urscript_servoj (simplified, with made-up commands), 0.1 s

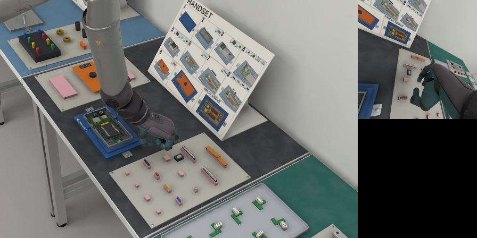R joints 38 66 14 108 12 -31 -23, 497 -190 76, 0 1 -100, 90 -44 0, 9, tips 18 29 106, 18 62 107, 6 43 73, -10 40 65, -21 39 59. Torso joints 865. Base. Camera -64 -952 979, 48 59 -64, 81 -58 7
servoj([0.6705, 1.1523, 0.2501, 1.8854, 0.2174, -0.5389, -0.4086])
rq_move(232)
set_thumb([0.018, 0.029, 0.106])
set_index([0.018, 0.062, 0.107])
set_middle([0.006, 0.043, 0.073])
set_ring([-0.010, 0.040, 0.065])
set_little([-0.021, 0.039, 0.059])
set_torso([0.865])
set_base([0.000, 0.000, 0.0000])

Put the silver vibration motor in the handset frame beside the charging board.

servoj([0.6778, 1.1727, 0.2137, 1.7967, 0.2759, -0.4834, -0.3930])
rq_move(229)
set_thumb([0.017, 0.029, 0.106])
set_index([0.018, 0.064, 0.108])
set_middle([0.006, 0.044, 0.074])
set_ring([-0.010, 0.040, 0.066])
set_little([-0.021, 0.038, 0.059])
